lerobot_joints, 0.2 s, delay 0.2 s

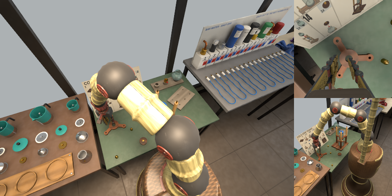R joints -26 26 39 85 0 30 55, 539 250 54, -1 0 -100, -49 -87 0, 33. Torso joints 241. Base. Head -23 55. Camera 45 168 961, 53 -23 -82, -39 -92 0
{"j1.pos": -26.0, "j2.pos": 26.0, "j3.pos": 38.6, "j4.pos": 85.2, "j5.pos": 0.1, "j6.pos": 30.2, "j7.pos": 55.2, "grip.pos": 25, "t1.pos": 240.6, "forward.pos": 0.0, "left.pos": 0.0, "turn_left.pos": 0.0, "pan.pos": -22.8, "tilt.pos": 54.8}

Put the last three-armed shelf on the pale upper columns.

{"j1.pos": -26.3, "j2.pos": 27.7, "j3.pos": 39.1, "j4.pos": 84.3, "j5.pos": 0.4, "j6.pos": 28.9, "j7.pos": 55.3, "grip.pos": 25, "t1.pos": 240.5, "forward.pos": -0.1, "left.pos": 0.0, "turn_left.pos": 0.0, "pan.pos": -22.9, "tilt.pos": 54.9}
